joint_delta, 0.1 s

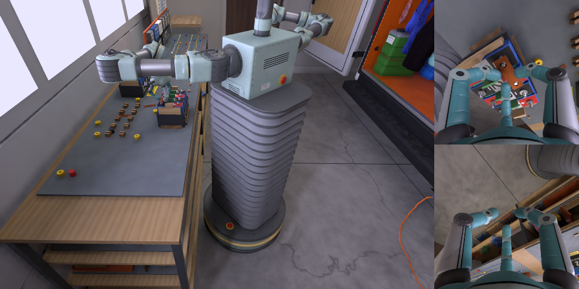R joints 121 85 -109 125 -123 121 108, 329 -422 231, 0 0 -100, 33 94 0, 34, tips 0 -25 146, 22 12 147, -22 12 147. L joints 95 64 -100 130 -124 102 85, 372 293 147, 0 0 -100, 63 78 0, 23, tips 0 23 133, 15 -11 131, -15 -11 131. Torso joints 378. Base. Camera -625 749 729, 60 -49 -64, -63 -78 1

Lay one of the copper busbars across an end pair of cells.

R500500500500500500500501t500500500i500501500m499500500 L493500498500495494503485t500495498i499502499m501503499 B500500500
